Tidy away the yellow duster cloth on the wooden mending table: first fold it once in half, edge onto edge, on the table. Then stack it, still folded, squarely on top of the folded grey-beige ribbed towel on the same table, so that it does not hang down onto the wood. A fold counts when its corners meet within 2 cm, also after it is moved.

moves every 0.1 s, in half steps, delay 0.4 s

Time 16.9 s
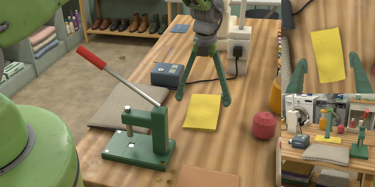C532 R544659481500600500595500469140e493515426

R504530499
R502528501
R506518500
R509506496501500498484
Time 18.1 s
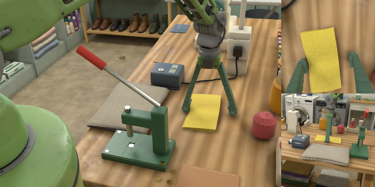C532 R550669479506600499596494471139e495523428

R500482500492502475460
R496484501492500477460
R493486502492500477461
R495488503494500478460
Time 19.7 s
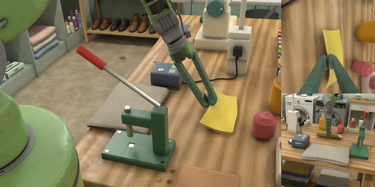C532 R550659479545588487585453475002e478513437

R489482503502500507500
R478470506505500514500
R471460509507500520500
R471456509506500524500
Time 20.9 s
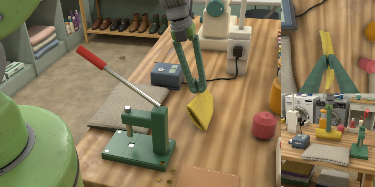C532 R540646482524597493593475473001e479501430

hold
hold
hold
hold
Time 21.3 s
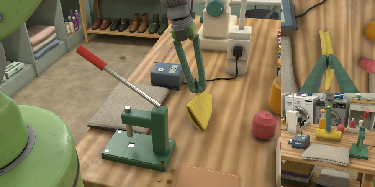C532 R540646483523597493593476472001e480501430

hold
hold
hold
hold
R473490501
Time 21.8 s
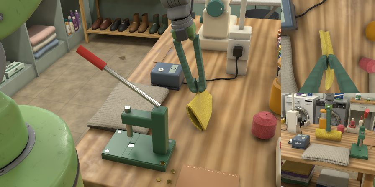C532 R540646483523597493593476472001e480501430

R446482502501500502500
R426478505501502502500
R420480506
R414488506499502504500
R409492507
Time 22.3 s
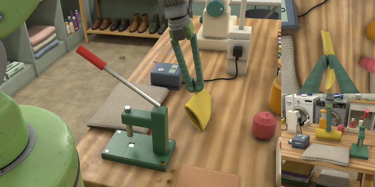C532 R535644483523597493593476472001e476498430

R409498507501502504500
R407502506
R413506510
R420514514
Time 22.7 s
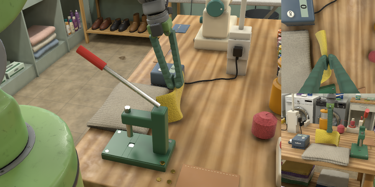C532 R519641484522597493593477471001e469492431

R429522518
R435526520
R437528520
R439526521
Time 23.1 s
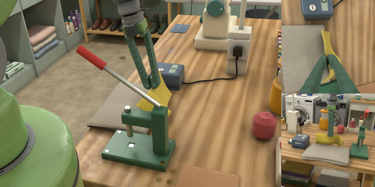C532 R497643486521598494593478470001e457488434

R443524520501502502500
R448524517
R457522515
R461518512499500502513
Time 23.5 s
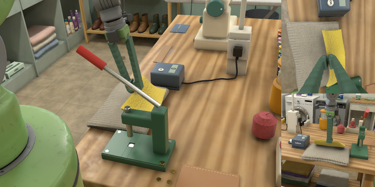C532 R485648490521598493593478470001e451491438

R464518511
R468516512
R480510507
hold
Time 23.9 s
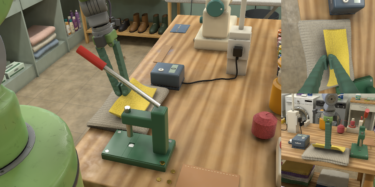C532 R473653494520598493593479469001e444495442

hold
hold
hold
R500500500
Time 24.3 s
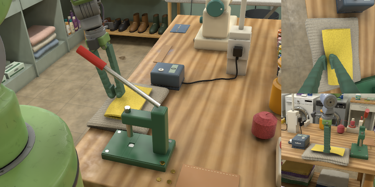C532 R468655495520598493593479469011e442497444

hold
hold
R498500501500500500516
R495498503500500500526
R493494502
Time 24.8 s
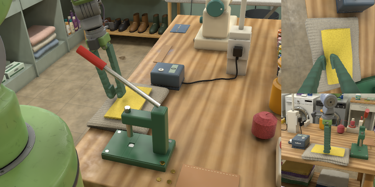C532 R468655495519598493593479469014e442497444

R493488502500500500539
R498466499
R505444497500500500540
R518428494500500500540
R532424490500500500540
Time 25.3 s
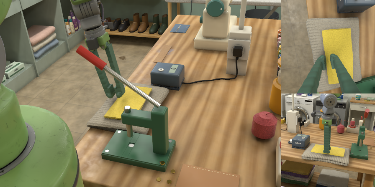C532 R467655495519598493593479469015e441497444

R543422485500500500540
R548422484498500499540
R543434487498500499540
R532452490498500499535
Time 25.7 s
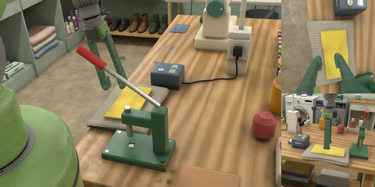C532 R469644495520598494593479469048e441489439

R516474494
R504492499
hold
hold
